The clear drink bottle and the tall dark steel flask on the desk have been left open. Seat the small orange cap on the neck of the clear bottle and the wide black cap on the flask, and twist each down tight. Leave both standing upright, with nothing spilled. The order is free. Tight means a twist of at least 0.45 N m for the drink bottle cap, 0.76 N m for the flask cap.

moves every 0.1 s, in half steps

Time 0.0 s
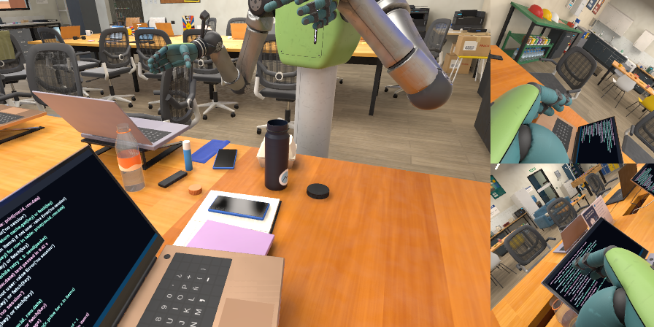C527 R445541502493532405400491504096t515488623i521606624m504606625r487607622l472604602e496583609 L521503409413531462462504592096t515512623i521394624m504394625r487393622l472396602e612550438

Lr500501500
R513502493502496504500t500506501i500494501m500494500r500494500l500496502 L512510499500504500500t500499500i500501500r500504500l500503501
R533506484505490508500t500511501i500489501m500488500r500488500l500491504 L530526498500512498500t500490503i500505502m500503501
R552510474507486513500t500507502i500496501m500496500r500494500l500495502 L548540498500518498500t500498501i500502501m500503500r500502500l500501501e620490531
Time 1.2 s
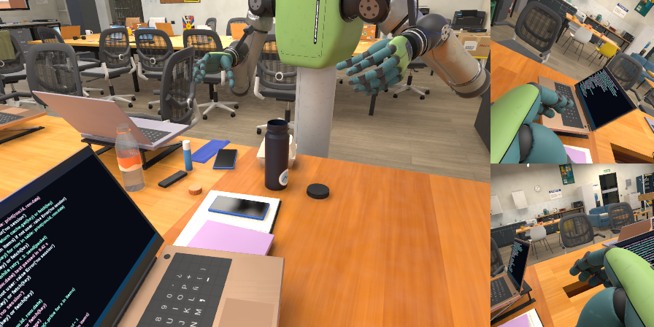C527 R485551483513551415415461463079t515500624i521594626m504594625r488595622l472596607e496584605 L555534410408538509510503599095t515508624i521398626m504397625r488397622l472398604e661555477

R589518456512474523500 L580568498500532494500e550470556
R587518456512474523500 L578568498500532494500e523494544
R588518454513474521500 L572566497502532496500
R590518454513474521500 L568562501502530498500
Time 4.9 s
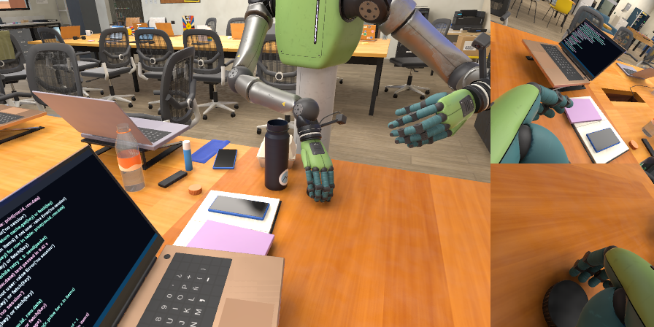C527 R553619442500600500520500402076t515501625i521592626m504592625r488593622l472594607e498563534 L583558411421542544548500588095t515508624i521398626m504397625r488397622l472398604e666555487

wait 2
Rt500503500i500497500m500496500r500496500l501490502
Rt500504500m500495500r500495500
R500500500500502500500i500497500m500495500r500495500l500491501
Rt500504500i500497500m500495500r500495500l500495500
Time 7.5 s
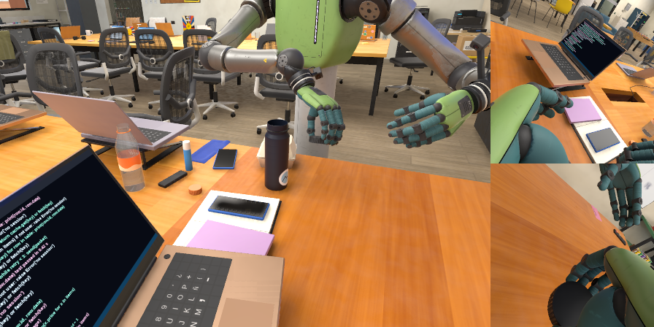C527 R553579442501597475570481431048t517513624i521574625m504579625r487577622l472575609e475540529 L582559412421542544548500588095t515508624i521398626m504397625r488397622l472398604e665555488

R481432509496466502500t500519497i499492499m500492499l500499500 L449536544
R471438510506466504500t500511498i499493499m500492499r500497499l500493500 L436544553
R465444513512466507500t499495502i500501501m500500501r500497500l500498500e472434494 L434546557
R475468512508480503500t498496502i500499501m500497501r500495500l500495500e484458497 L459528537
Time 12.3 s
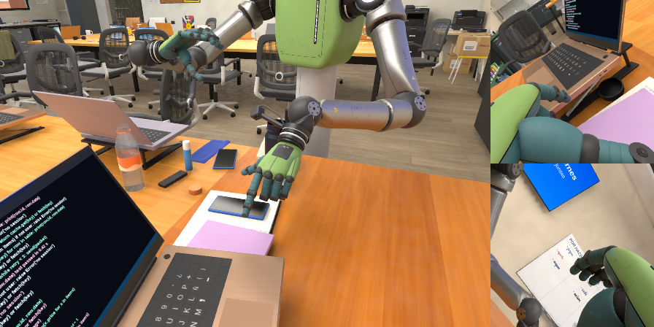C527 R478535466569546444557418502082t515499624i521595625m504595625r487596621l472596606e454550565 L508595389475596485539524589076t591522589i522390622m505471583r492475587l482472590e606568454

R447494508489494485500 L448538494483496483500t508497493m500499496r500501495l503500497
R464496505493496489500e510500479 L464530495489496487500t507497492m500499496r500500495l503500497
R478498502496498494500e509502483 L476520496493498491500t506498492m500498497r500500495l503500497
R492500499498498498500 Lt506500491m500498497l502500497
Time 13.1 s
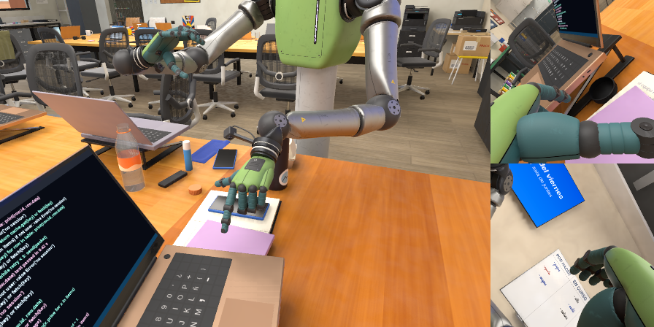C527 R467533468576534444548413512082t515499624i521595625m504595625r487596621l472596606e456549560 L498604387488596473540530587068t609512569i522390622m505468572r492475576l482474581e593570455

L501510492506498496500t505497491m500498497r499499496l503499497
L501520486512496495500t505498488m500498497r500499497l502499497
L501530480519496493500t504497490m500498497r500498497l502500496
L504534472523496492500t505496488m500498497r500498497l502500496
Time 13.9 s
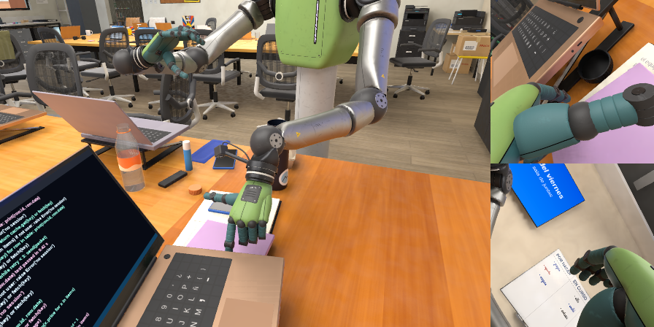C527 R467533468576534444548413512082t515499624i521595625m504595625r487596621l472596606e456549560 L499616379498600496537504593058t621499545i522390622m505461566r492471567l482473573e581563451

L499530486t502498488r499498497
L499520492r499498497l502499496
Lr499498497l501499496
Lr500498498
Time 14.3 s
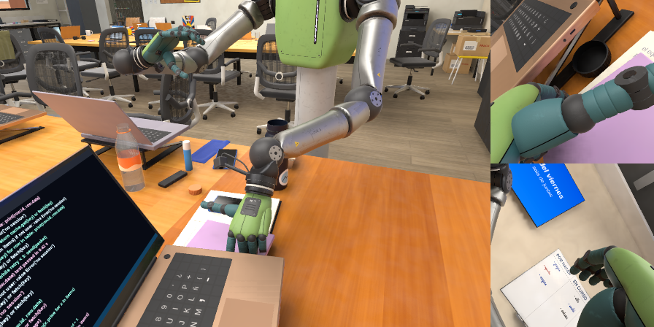C527 R467533468576534444548413512082t515499624i521595625m504595625r487596621l472596606e456549560 L499621377499600497537504593052t623492536i522390622m505459564r491468563l482472569e578562451

Lr500497498l501499497
Lr500497498l501499497
Lr499497498l501499497
L502502504r499497498l501499497
L501502508l500498497
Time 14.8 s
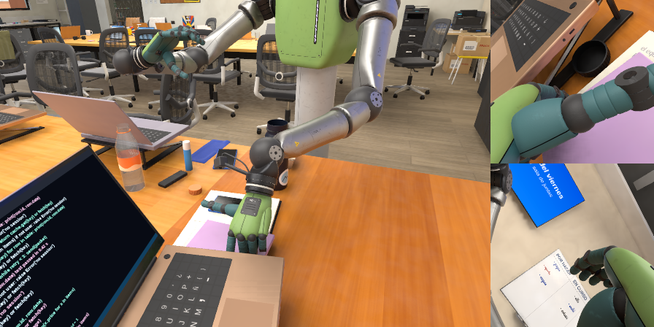C527 R467533468576534444548413512082t515499624i521595625m504595625r487596621l472596606e456549560 L499621378499600496537504593054t623494535i522389622m505459564r490463559l482470564e579563451

L501502512i500501500
L501500512i500505502l500498497
L501500512i500505502
L503500512i500505502l500498497
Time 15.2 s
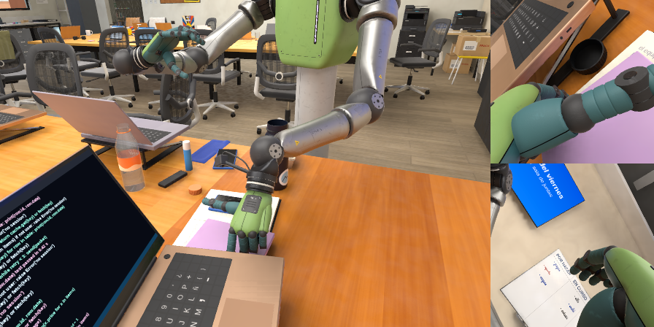C527 R467533468576534444548413512082t515499624i521595625m504595625r487596621l472596606e456549560 L499621380499600496537504593055t623494535i521389622m505459564r490462559l481468561e580564452

L503500514i501505502l500498497
L501500514
L501502512l500498498
L503502512i502505502l500498498
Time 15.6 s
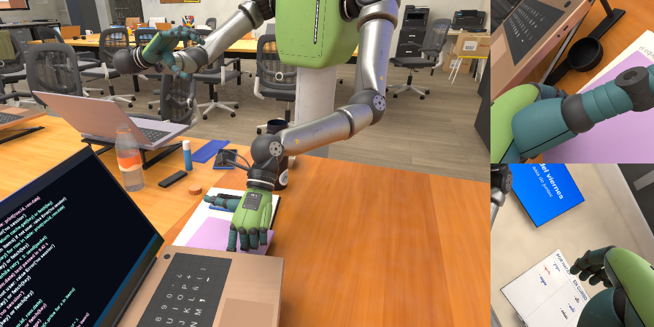C527 R467533468576534444548413512082t515499624i521595625m504595625r487596621l472596606e456549560 L500621383499600496537504593054t623494535i522390622m505459564r490462559l480466558e582565453

L503502512i502506502l500498498
L501500510l500498498
L502500506i500505502l500498498
Li498505502l500498498
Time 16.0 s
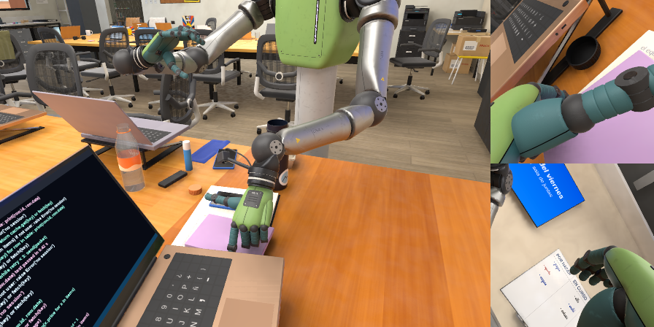C527 R467533468576534444548413512082t515499624i521595625m504595625r487596621l472596606e456549560 L500621385499600496537504593054t623495534i523392623m505459564r490462559l479463555e583566454

Li497505502
Li496505502
L500502500i497505502
Li498502501
Li500498499
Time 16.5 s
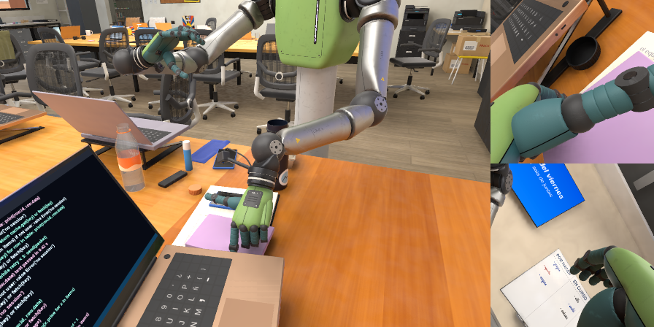C527 R467533468576534444548413512082t515499624i521595625m504595625r487596621l472596606e456549560 L500621385499600496537504593053t623495534i519393624m505459564r490462559l479462555e583566454

Li503495498
L498498500i505493497
L492490497498500502500i506494497
L480482493494500504500i504495498
L471482490492500503500i499499499
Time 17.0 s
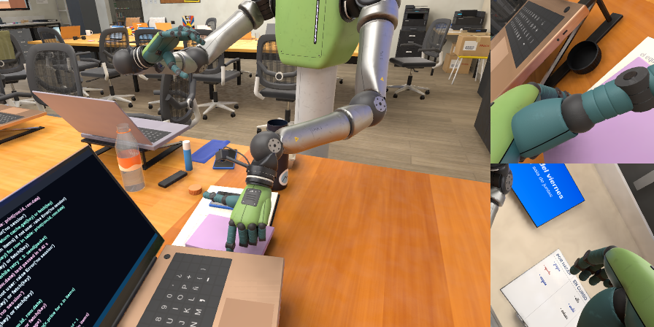C527 R467533468576534444548413512082t515499624i521595625m504595625r487596621l472596606e456549560 L498619384498600494537506593055t623495534i525389622m505459564r490462559l479462555e582566454

L463486491490500503500i497500500
L458492493490500503500
L456498493490500503500i499501501
L459504491492500503500t500501499
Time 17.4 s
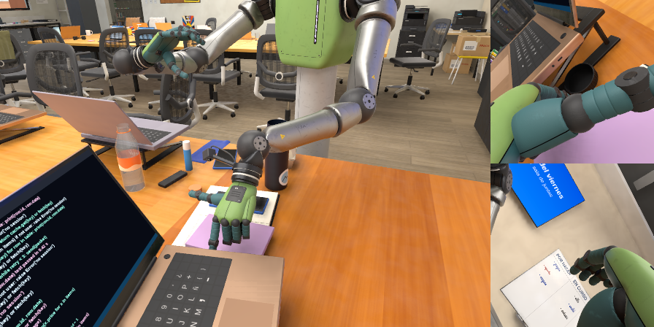C527 R467533468576534444548413512082t515499624i521595625m504595625r487596621l472596606e456549560 L489617382495599487536514592055t623495534i522389622m505459564r490462559l479462555e574564454

L465506489492500503500
L473506492494500504500
L482506493500500500500
L489510491510500497500
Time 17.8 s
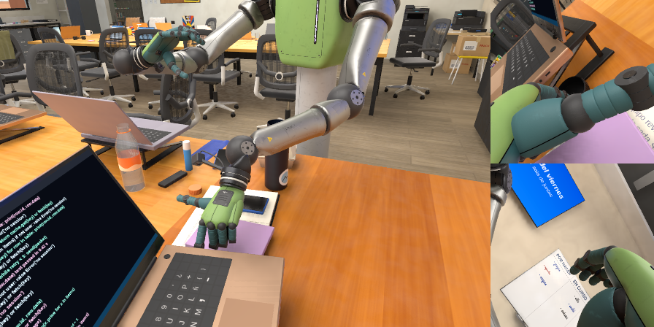C527 R467533468576534444548413512082t515499624i521595625m504595625r487596621l472596606e456549560 L483619380494598484536517592054t623494535i522390622m505459564r490462559l479462555e567561455

L492508493516500495500
L498506498514500495500
L500502498512498495500
L500502500508500497500
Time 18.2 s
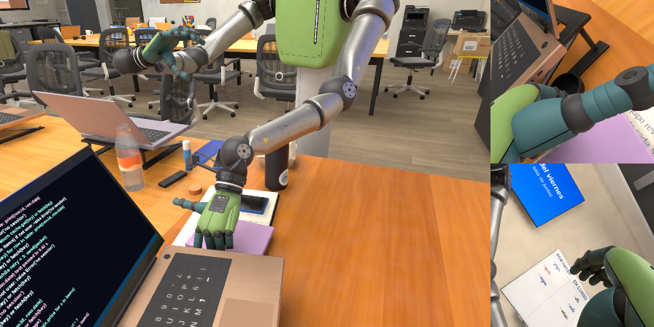C527 R467533468576534444548413512082t515499624i521595625m504595625r487596621l472596606e456549560 L482620379497600493537507593054t623494535i522390622m505459564r490462559l479462555e561556453

L498500500504500498500
hold
hold
hold
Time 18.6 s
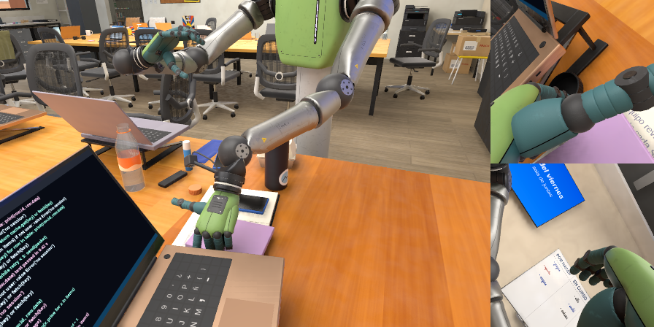C527 R467533468576534444548413512082t515499624i521595625m504595625r487596621l472596606e456549560 L482620379498600496536504593054t623494534i522390622m505459564r490462559l479462555e560554453

L508502505
L517504509
L531504508
L542500505i499501500
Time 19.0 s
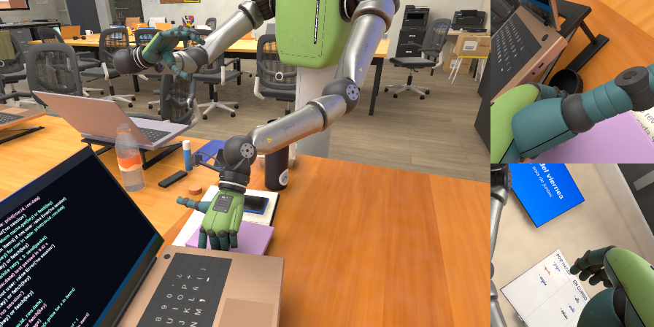C527 R467533468576534444548413512082t515499624i521595625m504595625r487596621l472596606e456549560 L486621381498600496536504593055t623494534i522389622m505459564r490462559l479462555e565559453

L546500497i498502501
L547500489i498503501e547512487
L545500487i500502501
L545500487
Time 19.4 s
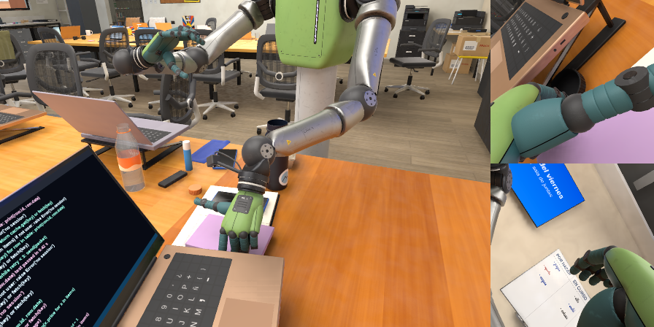C527 R467533468576534444548413512082t515499624i521595625m504595625r487596621l472596606e456549560 L496620379498600496536504593054t623494534i521392623m505459564r490462559l479462555e576562452

L545500487i501502501
L547502487i501500500
L545502487i501498499
L547500487i500495498
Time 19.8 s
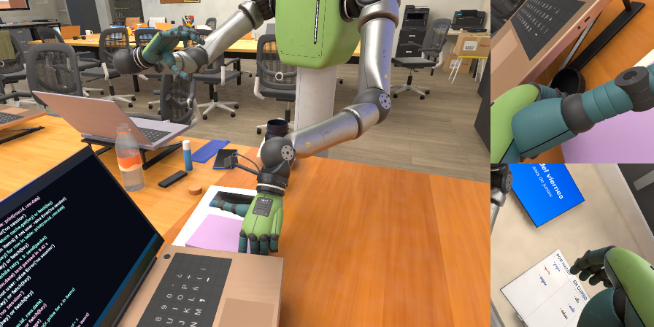C527 R467533468576534444548413512082t515499624i521595625m504595625r487596621l472596606e456549560 L506620376498600496536504593054t623495534i523392623m505459564r490462559l479462555e585564451

L547502489i499493497
L547502489i498493497
L545500491i498497498
L547498489i500502501
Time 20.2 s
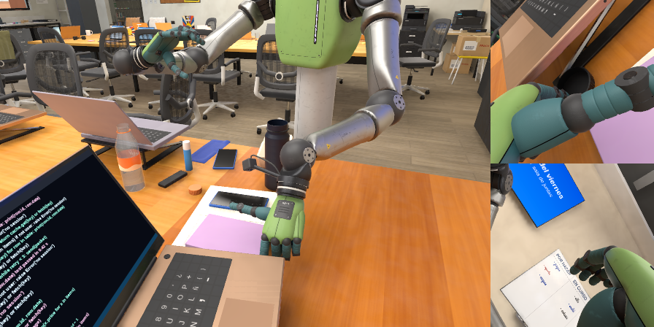C527 R467533468576534444548413512082t515499624i521595625m504595625r487596621l472596606e456549560 L516621374498600496536504593057t623495534i521386621m505459564r490462559l479462555e594565450

L547500493i500503501
L544500497i501502501
L546500503500502500500
L545500509500506500500
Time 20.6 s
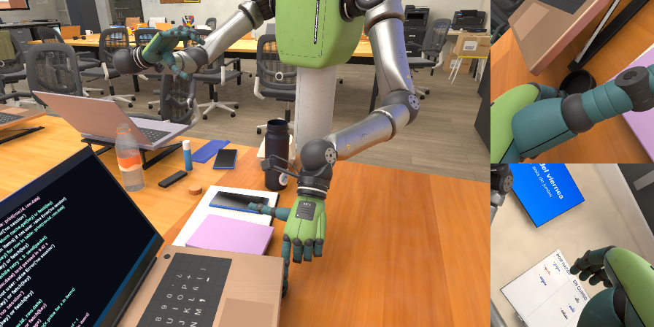C527 R467533468576534444548413512082t515499624i521595625m504595625r487596621l472596606e456549560 L526621373498600496537504593055t623495534i521389622m505459564r490462559l479462555e604566451

L545500517500506500500
L542502523500508500500
L538502529500508500500
L534500533498508500500
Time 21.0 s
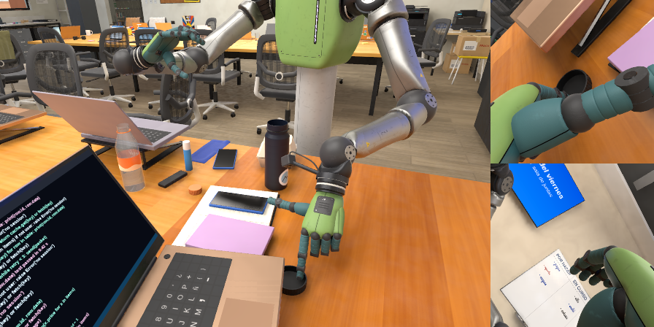C527 R467533468576534444548413512082t515499624i521595625m504595625r487596621l472596606e456549560 L535621378498600496542505591055t623495534i522390623m505459564r490462559l479462555e616566453

L527500538498508502500e553494512
L523502540500508502500
L519502541500508500500
L515502541500508500500
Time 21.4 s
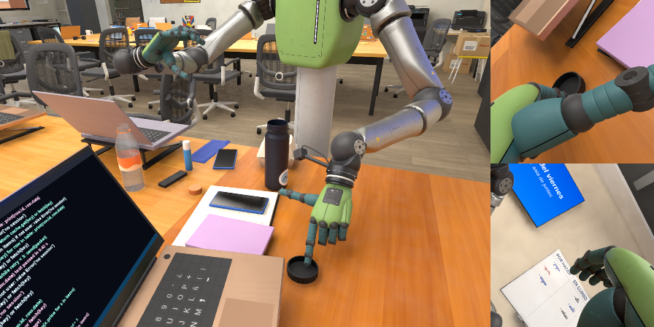C527 R467533468576534444548413512082t515499624i521595625m504595625r487596621l472596606e456549560 L541621387497600495547506588055t623495534i522390623m505459564r490462559l479462555e627565456

L515502541500506500500
L515502537498506500500
L510500529498506500500
L505500518
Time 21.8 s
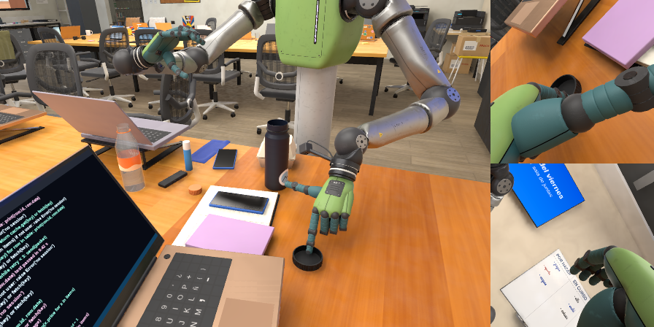C527 R467533468576534444548413512082t515499624i521595625m504595625r487596621l472596606e456549560 L544621395497600493551507585055t623495534i522390623m505459564r490462559l479462555e633565459

L503502508
hold
hold
hold
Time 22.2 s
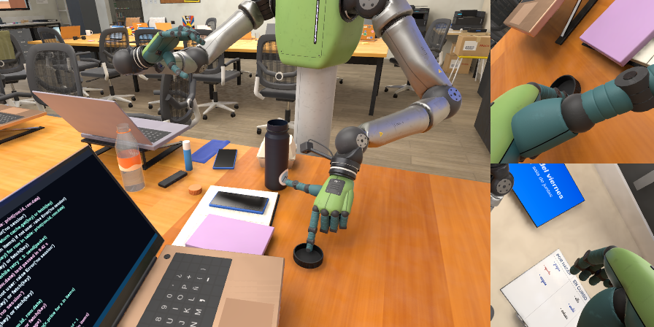C527 R467533468576534444548413512082t515499624i521595625m504595625r487596621l472596606e456549560 L544621396497600494552507585055t623495534i522390623m505459564r490462559l479462555e634565460

L498486496
L497470492500502502500
L493456485494508502500
L489450481490514501500
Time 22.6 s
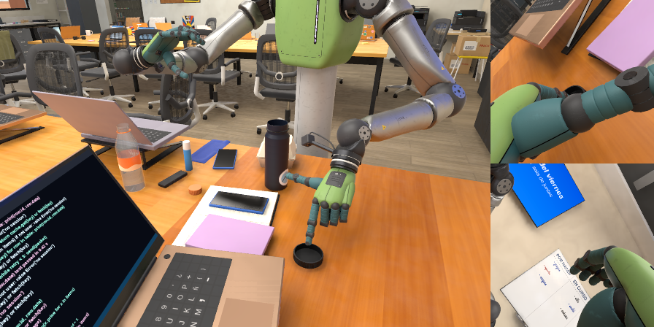C527 R467533468576534444548413512082t515499624i521595625m504595625r487596621l472596606e456549560 L543614393496599491555510583055t623495534i522390623m505459564r490462559l479462555e635562458

L482452475486520503500
L476458468484522505500
L474464466484520505500
L476470470486518503500
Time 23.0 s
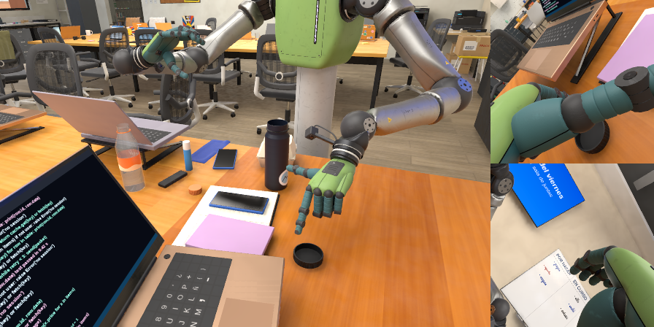C527 R467533468576534444548413512082t515499624i521595625m504595625r487596621l472596606e456549560 L538605386491598480567521572055t623495534i522390623m505459564r490462559l479462555e635558453

L482476477490514503500
L489484483492510501500
L495492492496506502500
hold
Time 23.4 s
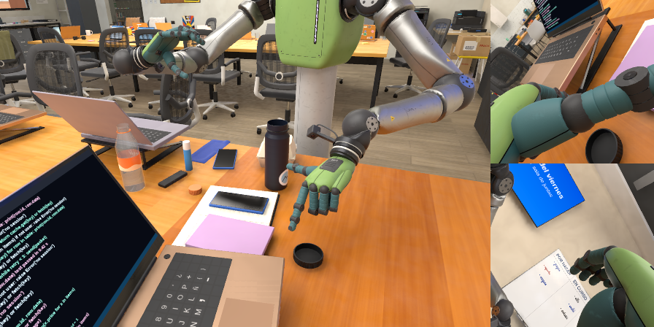C527 R467533468576534444548413512082t515499624i521595625m504595625r487596621l472596606e456549560 L536602383488596476571525566055t623495534i522390623m505459564r490462559l479462555e634556450

hold
hold
Lt489511533i499508503m500492539r499497535l501504525
Lt468519560i499504502m499445562r497462562l498483550
Lt439519573m500432554r496435558l493442548
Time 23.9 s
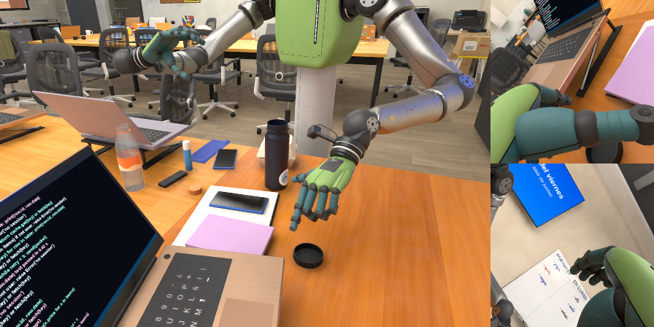C527 R467533468576534444548413512082t515499624i521595625m504595625r487596621l472596606e456549560 L535602383488596476571525566080t604511578i522395624m507436618r489448610l477460594e634556450

Lt414508558m501444523r498440529l491433524
Lt427499532m498483501l496450498
Lm499493499r501485497l500484495
Ll501493496
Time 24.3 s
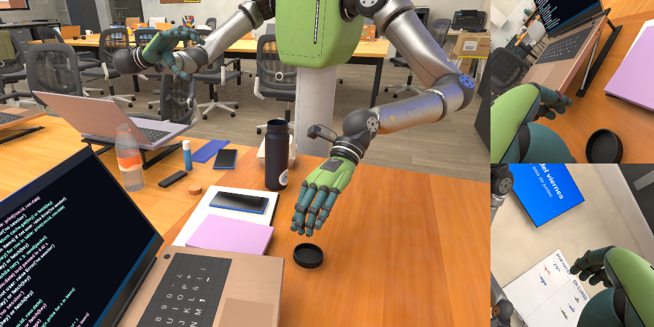C527 R467533468576534444548413512082t515499624i521595625m504595625r487596621l472596606e456549560 L535602383488596476571525566096t522513623i521396625m505397625r488397622l472399604e634556450

Lt491498501
hold
L496508498504500498500t496494501i500505500m500507500r500506500l500505503
L493520491510500495500t498489501i500511500m500513500r500512500
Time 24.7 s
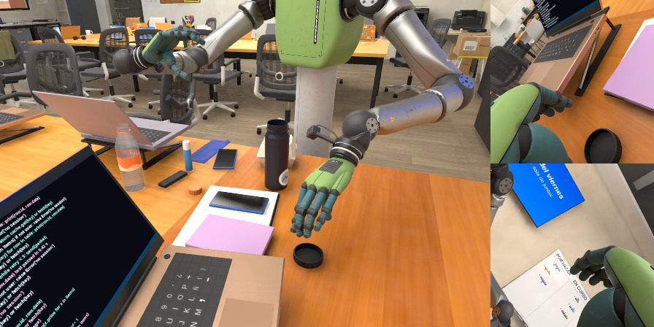C527 R467533468576534444548413512082t515499624i521595625m504595625r487596621l472596606e456549560 L535603383489597478571523566096t515510623i520400626m504398625r488397621l473401605e634556450

L489536485517500491500t499487501i500510500m500513500r500512500
L487548481523500488500t500491502i500499499m500499500r500503500l499500500
L487554483525500488500t500503500i501497499m500501500r500502500l499500500
L491554487523500490500t500504499i501502500m500502500r500502500l500502501
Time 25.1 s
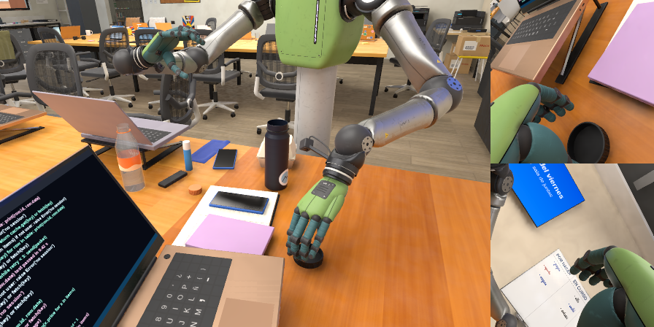C527 R467533468576534444548413512082t515499624i521595625m504595625r487596621l472596606e456549560 L533613380496600493572508569081t515500626i521403626m504403625r488404621l472403606e624556446

L496544494515500491500t500504498i500504500l500501501
L498530498t500498499i500503500l500502501
L500516500t500496500l500502501
Lt500494501i500503500m500502500
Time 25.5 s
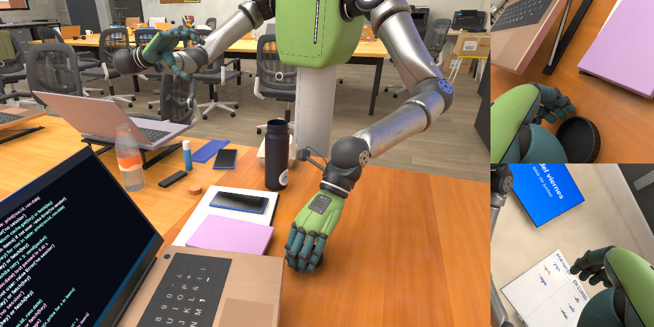C527 R467533468576534444548413512082t515499624i521595625m504595625r487596621l472596606e456549560 L532620380500600499573500569078t515501624i521408625m504407625r488407621l472406607e618557445

Lt500484501i500508500m500505500
Lt500497500i500501500m500501500
Lt500503499i500497500m500498500
L500500500502500500500t500503499i500503500m500505500r500506500l500505502
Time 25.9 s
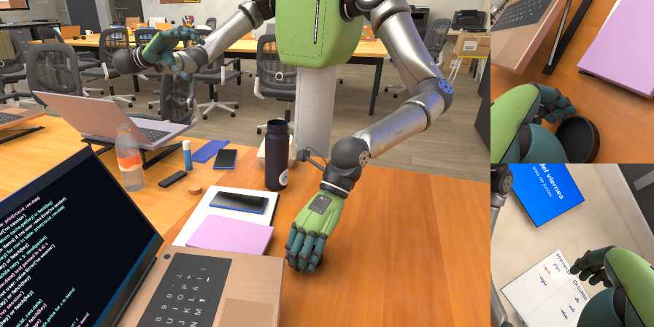C527 R467533468576534444548413512082t515499624i521595625m504595625r487596621l472596606e456549560 L532620380500600499573500569072t515496625i521409626m504409625r488407621l472406608e618557445

Lt500498500i500504500m500505500
Lr500505500
Lt500495500i500504500m500505500r500505500l501504500
L500500500500502500500i500504500m500505500r500505500
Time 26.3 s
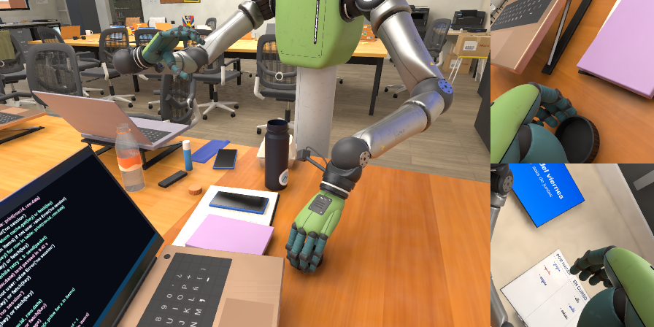C527 R467533468576534444548413512082t515499624i521595625m504595625r487596621l472596606e456549560 L532620380500600500573500569061t515492625i521416626m504416625r488415621l473413610e618557445

Li500504500m500505500r500505500l500503500
Lt500501500i500505500m499500500r500505500l500504500
Li500505500m500499500r500505500l500505500
Li500501500m500499500r500505500
